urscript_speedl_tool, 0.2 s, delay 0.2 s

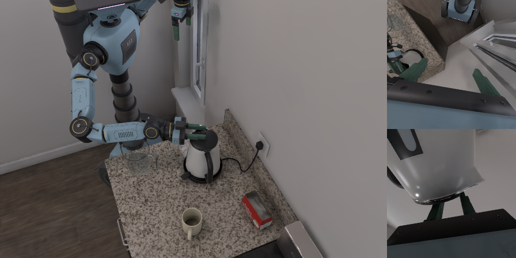R 43 1092 874, 100 2 -6, 6 0 100, 37. L -42 854 1244, 0 100 0, 39 0 92, 110. Camera 2250, 0 77 63, 100 0 0

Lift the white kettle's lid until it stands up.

speedl(in_tool([0.000, 0.000, 0.000, 0.00, 0.00, 0.00]), a=5) # right
rq_move(170) # right
speedl(in_tool([0.000, 0.000, 0.000, 0.00, 0.00, 0.00]), a=5) # left
rq_move(0) # left
